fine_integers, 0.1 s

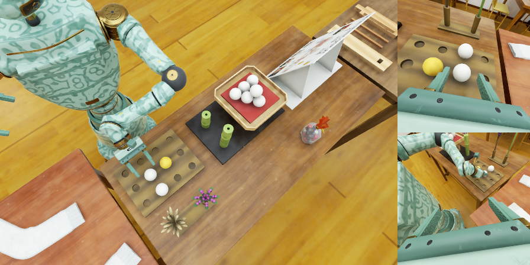R 310 -181 329, 20 71 -68, 97 -25 2, 110. L 560 114 60, 75 19 -64, 26 -97 1, 64. Base. Camera 847 219 945, -35 16 -92, 43 90 0
31031,-18085,32887,-19765,-15426,-8897,11000,56028,11358,6013,-27314,-3700,-12860,6406,0,0,0

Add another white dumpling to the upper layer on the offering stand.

31039,-18049,32886,-19766,-15430,-8897,11000,57501,11771,3460,-27326,-3695,-12857,6406,-3,3,-2
